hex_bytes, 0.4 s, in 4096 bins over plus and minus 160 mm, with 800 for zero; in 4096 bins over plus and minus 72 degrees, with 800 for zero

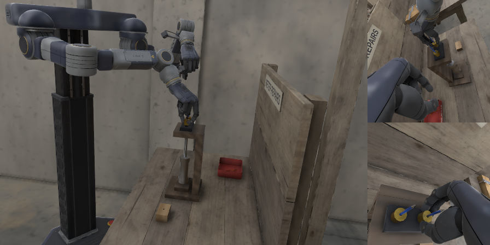R 33 332 1095, 0 100 1, 85 0 -52, 13, tips 14 33 124, 24 61 124, 6 61 125, -10 40 59, -21 40 53. L 18 209 1352, 0 100 0, -21 0 98, 6, tips 15 -32 124, 15 -61 125, 6 -44 74, -9 -40 66, -22 -39 59. Base. Camera 642, 2 30 95, 100 -6 0

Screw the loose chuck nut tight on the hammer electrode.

80480F7F87F6806CC3FFF7DF76D83580984981680484281B8018028077FB80C7EF7FE805800800800800F11800800800800800800800800800800800800800800800800800800
